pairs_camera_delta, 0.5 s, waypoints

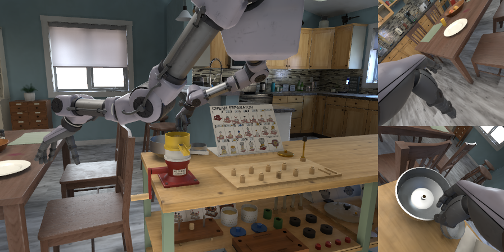R -34 32 1403, 6 100 4, -59 0 81, 16, tips 15 31 124, 22 63 125, 5 63 125, -11 40 66, -27 38 59. L -445 120 921, 0 98 19, 97 5 -22, 96, tips 15 12 123, 26 -105 124, 5 -106 125, -16 -106 122, -40 -102 103. Base. Camera 1241, 0 -98 -19

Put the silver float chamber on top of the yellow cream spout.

R: position x=+69 y=+42 z=+158 rotation rx=+9.0 ry=+19.1 rz=+5.8 grip=-1 thumb thumb_x=+0 thumb_y=+0 thumb_z=+0 index index_x=+0 index_y=-1 index_z=+0 middle middle_x=+0 middle_y=+0 middle_z=+0 ring ring_x=+0 ring_y=+0 ring_z=+0 little little_x=+0 little_y=+0 little_z=+0 | L: position x=+0 y=+0 z=+0
